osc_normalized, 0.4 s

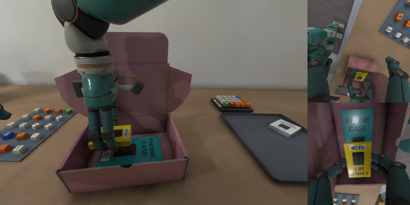R 412 102 77, 0 -1 -100, -99 -13 0, 53, tips 0 -35 145, 12 35 147, -12 35 147. L 328 286 144, 8 -23 -97, 94 34 -1, 126, tips 0 75 145, 12 -74 147, -12 -74 147. Base. Head 0 28. Camera 200 0 275, 88 0 -47, 0 -100 0

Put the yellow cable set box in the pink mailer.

[0.002, -0.001, -0.216, 0.000, 0.000, 0.000, 0.39, 0.000, 0.000, 0.000, 0.000, 0.000, 0.000, 0.000, 0.000, 0.000, 0.000, 0.000, 0.000, 0.000, 0.000, 0.000, -1.00, 0.000, 0.000, 0.000, 0.000, 0.000, 0.000, 0.000, 0.000, 0.000, 0.000, 0.000, 0.000, 0.000, 0.000]
